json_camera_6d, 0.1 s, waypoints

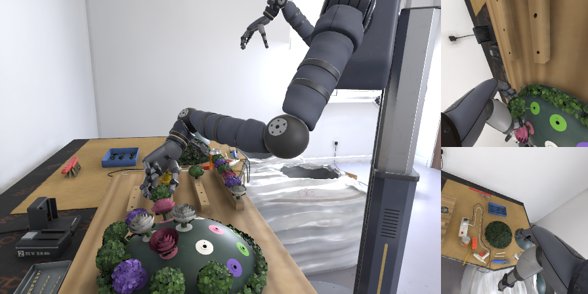R 161 -477 1365, -1 97 24, -93 -10 36, 96, tips 15 -12 123, 21 106 124, 4 106 125, -13 107 122, -28 104 102. L -147 116 726, 13 73 -67, 90 -38 -24, 37, tips 15 -19 124, 23 -72 125, 6 -72 125, -10 -42 56, -22 -41 51. Base. Camera 471, 1 -97 -24
{"right": {"position": [0.161, -0.477, 1.365], "rotation": [-0.369, 0.222, -0.903, -0.930, -0.096, 0.356], "gripper": 0.096, "thumb": [0.015, -0.012, 0.123], "index": [0.021, 0.106, 0.124], "middle": [0.004, 0.106, 0.125], "ring": [-0.013, 0.107, 0.122], "little": [-0.028, 0.104, 0.102]}, "left": {"position": [-0.147, 0.116, 0.726], "rotation": [0.425, 0.566, 0.706, 0.895, -0.378, -0.237], "gripper": 0.037, "thumb": [0.015, -0.019, 0.124], "index": [0.023, -0.072, 0.125], "middle": [0.006, -0.072, 0.125], "ring": [-0.010, -0.042, 0.056], "little": [-0.022, -0.041, 0.051]}, "base": [0.000, 0.000, 0.000]}

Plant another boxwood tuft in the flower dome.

{"right": {"position": [0.161, -0.476, 1.366], "rotation": [-0.369, 0.222, -0.903, -0.930, -0.097, 0.356], "gripper": 0.096, "thumb": [0.015, -0.012, 0.123], "index": [0.021, 0.106, 0.124], "middle": [0.004, 0.106, 0.125], "ring": [-0.013, 0.107, 0.122], "little": [-0.028, 0.104, 0.102]}, "left": {"position": [-0.146, 0.120, 0.724], "rotation": [0.425, 0.565, 0.707, 0.895, -0.380, -0.235], "gripper": 0.022, "thumb": [0.016, -0.029, 0.122], "index": [0.023, -0.067, 0.124], "middle": [0.007, -0.068, 0.124], "ring": [-0.010, -0.042, 0.056], "little": [-0.021, -0.040, 0.052]}, "base": [0.000, 0.000, 0.000]}
